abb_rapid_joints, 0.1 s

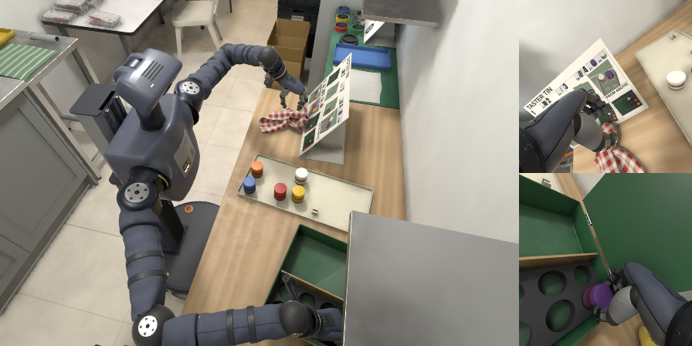R joints 81 66 -78 83 82 -54 -7, 627 -426 79, 6 -13 -99, 93 37 1, 28, tips 15 17 124, 15 75 125, 6 45 63, -10 42 56, -22 42 51. L joints 68 78 -41 127 77 -89 44, 450 329 205, 0 0 -100, -100 0 0, 40, tips 15 -19 124, 21 -74 125, 4 -75 125, -12 -75 122, -28 -77 109. Torso joints 581. Base. Camera 470 -594 1002, -10 58 -81, 99 16 0
T_ROB_R: MoveAbsJ [80.7,66.2,-78.3,82.7,82.1,-54.4,-7.2], vmax, fine, tool0;
T_ROB_R: g_MoveTo 27.9;
T_ROB_R: Set_thumb [14.6,17.2,124.1];
T_ROB_R: Set_index [14.8,74.8,125.0];
T_ROB_R: Set_middle [6.3,45.4,62.7];
T_ROB_R: Set_ring [-10.0,42.3,56.0];
T_ROB_R: Set_little [-21.9,41.6,50.7];
T_ROB_L: MoveAbsJ [68.3,78.1,-40.8,126.7,76.5,-89.0,43.9], vmax, fine, tool0;
T_ROB_L: g_MoveTo 40.4;
T_ROB_L: Set_thumb [15.1,-19.1,124.2];
T_ROB_L: Set_index [21.0,-74.5,125.2];
T_ROB_L: Set_middle [4.1,-74.6,124.8];
T_ROB_L: Set_ring [-12.4,-74.8,121.7];
T_ROB_L: Set_little [-27.6,-76.9,109.0];
Set_torso [580.9];
Set_base [0.0,0.0,0.0];

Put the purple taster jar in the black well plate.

T_ROB_R: MoveAbsJ [78.9,66.2,-78.6,82.6,81.5,-52.5,-7.0], vmax, fine, tool0;
T_ROB_R: g_MoveTo 12.8;
T_ROB_R: Set_thumb [15.2,28.6,122.3];
T_ROB_R: Set_index [16.1,64.0,123.2];
T_ROB_R: Set_middle [6.3,45.0,63.1];
T_ROB_R: Set_ring [-10.5,41.8,56.7];
T_ROB_R: Set_little [-21.5,41.6,50.6];
T_ROB_L: MoveAbsJ [68.3,78.2,-40.8,126.8,76.5,-89.0,43.9], vmax, fine, tool0;
T_ROB_L: g_MoveTo 40.2;
T_ROB_L: Set_thumb [14.7,-19.4,123.7];
T_ROB_L: Set_index [21.0,-74.6,125.2];
T_ROB_L: Set_middle [4.1,-73.8,124.5];
T_ROB_L: Set_ring [-12.5,-74.6,121.7];
T_ROB_L: Set_little [-27.5,-77.1,109.0];
